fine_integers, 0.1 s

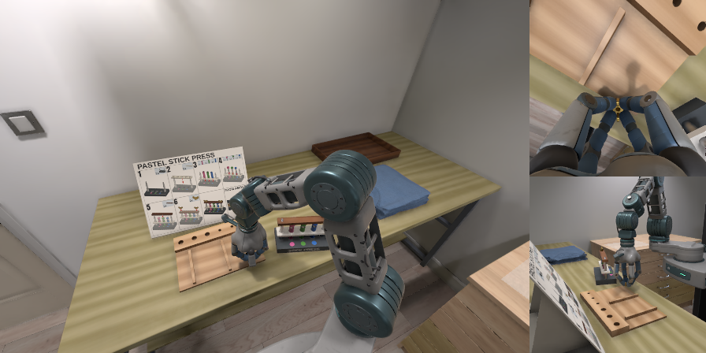R 444 52 47, 1 0 -100, -12 -99 0, 13, tips 0 -16 158, 17 0 157, 0 17 158, -16 0 157. Base. Camera 23 136 724, 75 -24 -61, -31 -95 0
44381,5199,4717,-31349,1827,-84,1332,0,-1554,15794,1659,0,15663,0,1678,15810,-1604,0,15745,0,0,0

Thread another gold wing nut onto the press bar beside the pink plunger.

44700,4401,6211,-31238,-635,-844,0,0,-921,15456,1096,0,15379,0,709,15295,-768,0,15323,9,0,-5
